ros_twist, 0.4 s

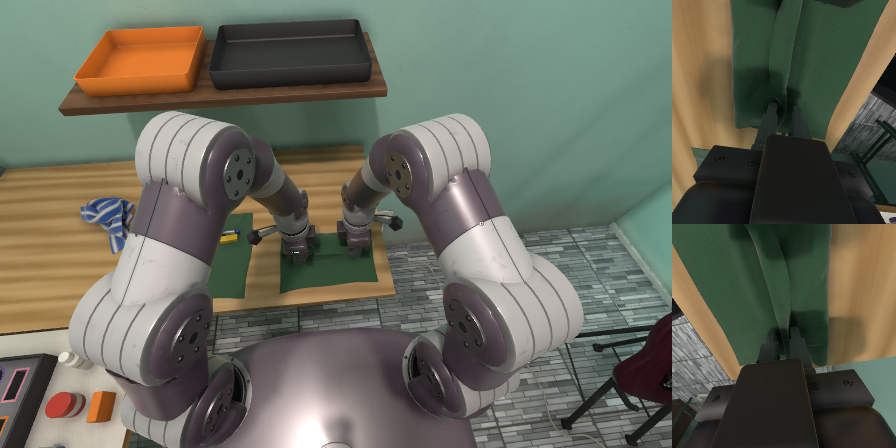R 383 -92 783, 1 0 -100, 100 0 1, 20. L 372 51 791, 2 0 -100, -100 0 -2, 21. Base. Head -6 56. Camera 12 -7 1461, 55 -5 -83, -10 -100 0

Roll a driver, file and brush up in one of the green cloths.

right_twist: {linear: {x: -0.044, y: 0.000, z: 0.014}, angular: {x: 0.00, y: 0.00, z: 0.00}}
right_gripper: {position: 0.020}
left_twist: {linear: {x: -0.038, y: 0.000, z: 0.016}, angular: {x: 0.00, y: 0.00, z: 0.00}}
left_gripper: {position: 0.020}
cmd_vel: {linear: {x: 0.000, y: 0.000}, angular: {z: 0.000}}
head: {pan: 0.00, tilt: 0.00}
